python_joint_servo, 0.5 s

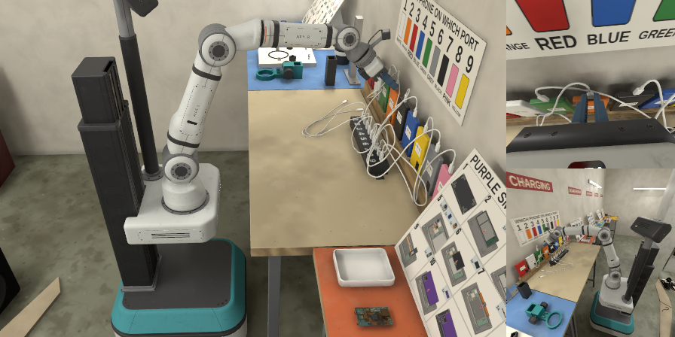R joints -9 15 81 -11 36 15, 733 75 176, 74 -1 -67, 0 -100 1, 11. Torso joints 236. Base. Camera 280 -1175 772, 1 81 -59, 100 -2 -1
arm.servo_j([-0.149, 0.268, 1.422, -0.200, 0.632, 0.259])
arm.gripper.move(0.011)
torso.move(0.236)
base.move(0.000, 0.000, 0.000)

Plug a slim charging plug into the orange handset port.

arm.servo_j([-0.150, 0.275, 1.406, -0.194, 0.655, 0.252])
arm.gripper.move(0.000)
